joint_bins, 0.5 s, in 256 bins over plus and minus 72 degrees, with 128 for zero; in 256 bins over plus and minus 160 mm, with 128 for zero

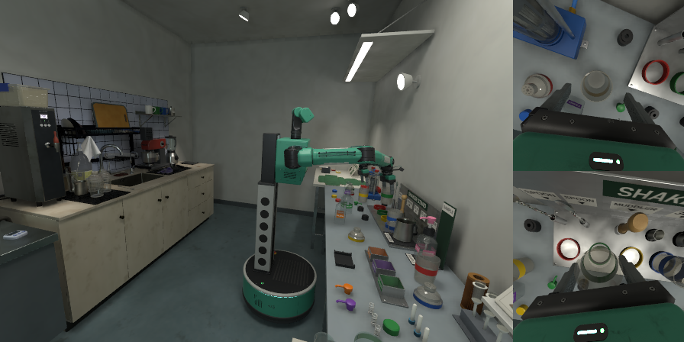R joints 97 -2 -106 62 -85 71 -134, 709 104 186, 20 6 -98, 30 -95 0, 77. L joints 63 62 -61 103 70 -89 46, 609 395 164, 20 4 -98, 15 -99 -1, 102. Torso joints 637. Base. Camera 222 -1615 605, -26 95 -20, 96 27 4

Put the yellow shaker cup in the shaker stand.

123 127 126 126 125 124 128 157 128 128 128 128 128 128 128 237 128 128 128 128
